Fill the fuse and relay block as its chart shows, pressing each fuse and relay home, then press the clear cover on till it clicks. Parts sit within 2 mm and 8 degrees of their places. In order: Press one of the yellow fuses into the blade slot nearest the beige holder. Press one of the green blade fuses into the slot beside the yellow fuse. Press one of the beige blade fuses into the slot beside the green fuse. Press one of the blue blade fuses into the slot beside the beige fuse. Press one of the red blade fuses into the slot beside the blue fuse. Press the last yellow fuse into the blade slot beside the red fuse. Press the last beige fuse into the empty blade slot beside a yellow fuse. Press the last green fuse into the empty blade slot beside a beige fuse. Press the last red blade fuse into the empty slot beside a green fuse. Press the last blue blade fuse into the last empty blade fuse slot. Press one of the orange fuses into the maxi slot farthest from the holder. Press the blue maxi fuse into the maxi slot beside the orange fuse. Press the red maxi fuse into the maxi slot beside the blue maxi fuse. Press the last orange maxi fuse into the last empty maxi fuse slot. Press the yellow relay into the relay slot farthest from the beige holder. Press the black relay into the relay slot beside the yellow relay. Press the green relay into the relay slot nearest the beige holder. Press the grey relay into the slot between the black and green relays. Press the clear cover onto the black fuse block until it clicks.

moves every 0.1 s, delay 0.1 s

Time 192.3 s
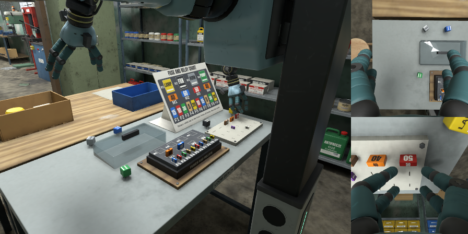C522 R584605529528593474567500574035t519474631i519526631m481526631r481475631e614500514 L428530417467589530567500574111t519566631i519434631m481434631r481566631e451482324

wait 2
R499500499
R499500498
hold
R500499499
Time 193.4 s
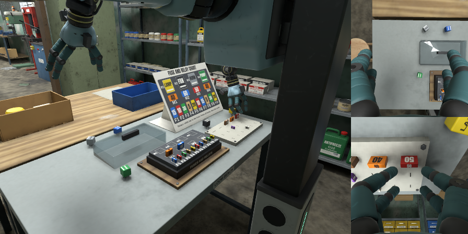C522 R583607529528593474568500574035t519474631i519526631m481526631r481475631e613501514 L428530417467589530567500574111t519566631i519434631m481434631r481566631e451482324

R501510499
R501505499
hold
hold
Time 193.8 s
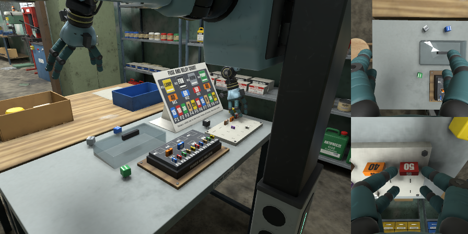C522 R583611529528593474567500574035t519474631i519526631m481526631r481475631e611503514 L428530417467589530567500574111t519566631i519434631m481434631r481566631e451482324

hold
Rt500510500i500489500m500490500r500510500
Rt500510497i500486496m500485496r500515496
Rt500504500i500497500m500496500r500504500
Rt500499500i500501500m500496500r500504500
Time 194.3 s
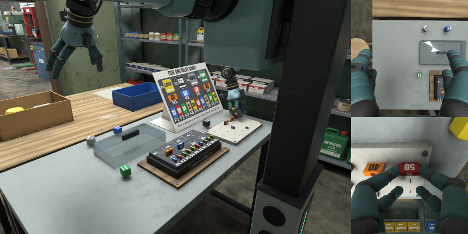C522 R583611529528593475567500574025t519480631i519521631m481516630r481484630e611503514 L428530417467589530567500574111t519566631i519434631m481434631r481566631e451482324

Rt500516495i500476491m500481492r500519492
Rt500531484i500457473m500461474r500539474
Rt500538475i500449457m500456460r500544460
Rt500535479i500451462m500467471r500533471
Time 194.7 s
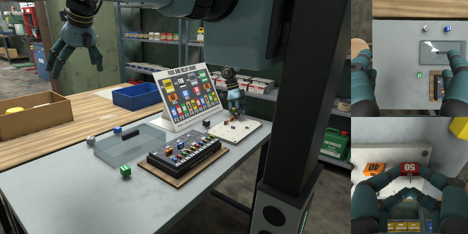C522 R583611529528593475567500574022t519482630i519520631m481505626r481495626e611503514 L428530417467589530567500574111t519566631i519434631m481434631r481566631e451482324

R500494499t500532481i500452464m500469474r500531474
R500484499t500531482i500453465m500470475r500530475
R500470498t500530483i500453466m500470476r500530476
R498457496
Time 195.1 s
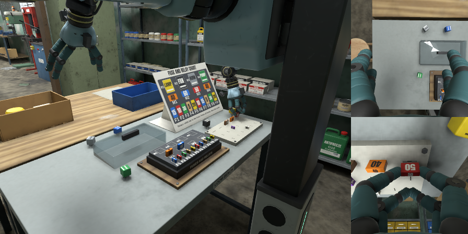C522 R583607529528593475567500574022t519482629i519520631m481505626r481495626e612502514 L428530417467589530567500574111t519566631i519434631m481434631r481566631e451482324

R491454487
R481460474
R472472462
R465485454499499499500t500530484i500454467m500471477r500529477
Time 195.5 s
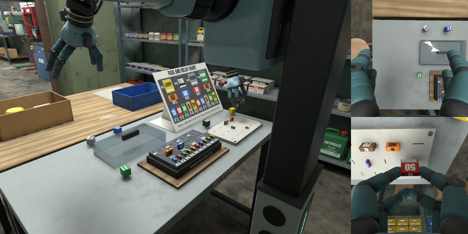C522 R580594525527593475567500574022t519482629i519520631m481505626r481495626e619495512 L428530417466589530567500574111t519566631i519434631m481434631r481566631e451482324

R462494450
R461499449
R461500449500500499500
R461500449e468515510
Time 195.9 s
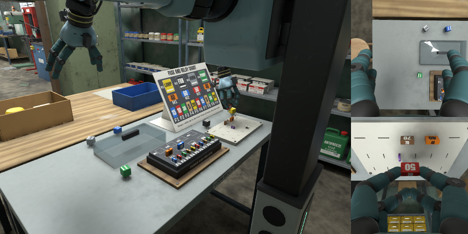C522 R565590506529593475567499575022t519482630i519520631m481505626r481495626e615497514 L428530417467589530567500574111t519566631i519434631m481434631r481566631e451482324

R461499449501500500500
R461499449
R461499449500500500500
R461500449500500500500
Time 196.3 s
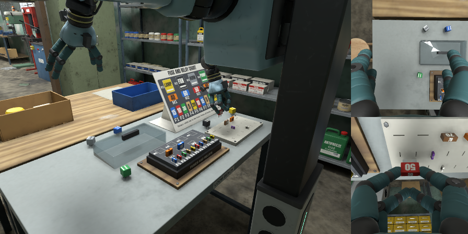C522 R551590488530593477566497575022t519482630i519520631m481505626r481495626e602503517 L428530417467589530567500574111t519566631i519434631m481434631r481566631e451482324

R461500449
R462500449500500500500
R461499450500500500500t499529484
R461499450501500500500
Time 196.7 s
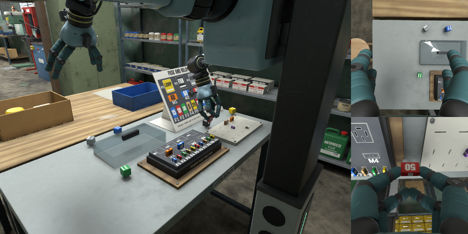C522 R537591470531592477566496575022t519482630i519520631m481505626r481495626e586511517 L428530417467589530567500574111t519566631i519434631m481434631r481566631e451482324

R462499450
R463499451
R468502457
R475506466
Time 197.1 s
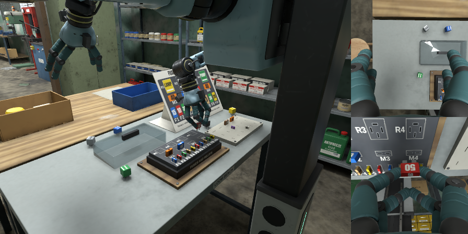C522 R523590453531592478566495575022t518482629i519520631m481505626r481495626e567519510 L428530417467589530567500574111t519566631i519434631m481434631r481566631e451482324

R484512477500500501500
R492517488
R497517495
hold
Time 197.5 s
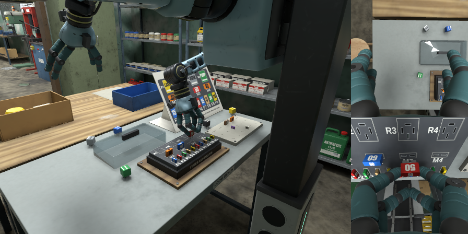C522 R517595445532592478566495575022t518482629i519520631m481505626r481495626e557523503 L428530416467589530567500574111t519566631i519434631m481434631r481566631e451482324

hold
hold
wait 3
R502500501
Rt501529485i500454466
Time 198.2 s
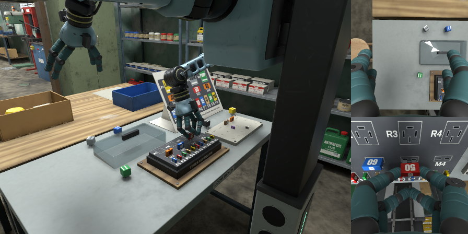C522 R516597445531593478566496575022t518482629i519520631m481505626r481495626e557524503 L428530416467589531567500574111t519566631i519434631m481434631r481566631e451483323

hold
hold
R502501500
R503502499
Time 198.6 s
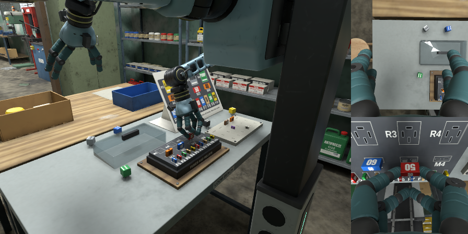C522 R517597445531593478566496575022t519482630i519520631m481505626r481495626e557524503 L428530417467589531567500574111t519566631i519434631m481434631r481566631e451483323

R503503498
R503504498
R503504499
R502503500
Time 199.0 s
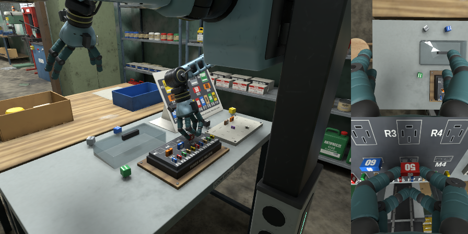C522 R517598445531593478566496575022t519482630i519520631m481505626r481495626e557524502 L428530417467589531567500574111t519566631i519434631m481434631r481566631e451483323

R502502500
R501503500
hold
hold
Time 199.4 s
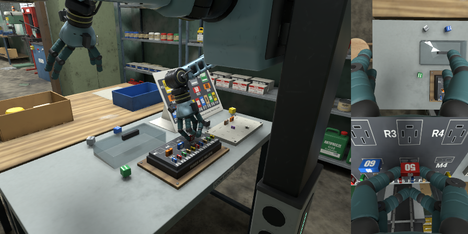C522 R517599444531593478566496575022t519482630i519520631m481505626r481495626e557525502 L428530416467589531567500574111t519566631i519434631m481434631r481566631e451482324

hold
R502503500
R502506500
R502508500
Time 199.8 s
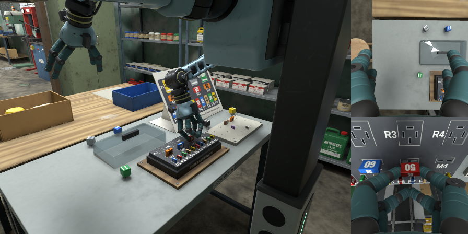C522 R517599444531593478566496575022t519482630i519520631m481505626r481495626e557525502 L428530416467589531567500574111t519566631i519434631m481434631r481566631e451482324

R502508501
R502509501
R502510501
hold
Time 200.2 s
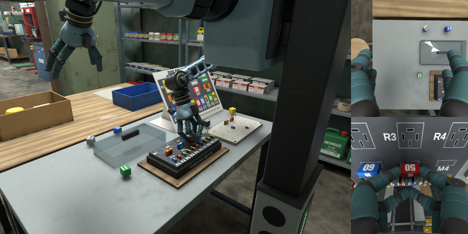C522 R517601445530593478566496575022t519482630i519520631m481505626r481495626e557525502 L428530416467589531567500574111t519566631i519434631m481434631r481566631e451482324

Rt500522490i500462477m500477484r500523484
R502503500t500508498i500485495m500492496r500509496
R502500500t500499500i500501500m500501500r500499500
Rt500497500i500503500m500503500r500497500
R502499501t500495500i500505500m500504500r500495500
